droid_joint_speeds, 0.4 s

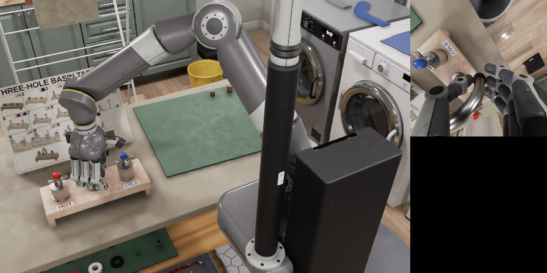R joints -22 32 36 99 -40 66 -92, 420 419 169, 0 0 -100, -77 64 0, 27, tips 0 -24 176, 30 21 177, 0 26 179, -30 21 177. Torso joints 813. Base. Camera -586 558 1054, 71 -35 -61, -45 -89 -2

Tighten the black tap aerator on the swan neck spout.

[-0.28, -0.10, -0.38, 0.02, 0.27, -0.08, 1.79, 0.81, 0.000, 0.000, 0.000, 0.000, 0.000, 0.000, 0.000, -0.003, -0.001, 0.000, 0.000, 0.000, 0.000, 0.000, 0.000, 0.000]
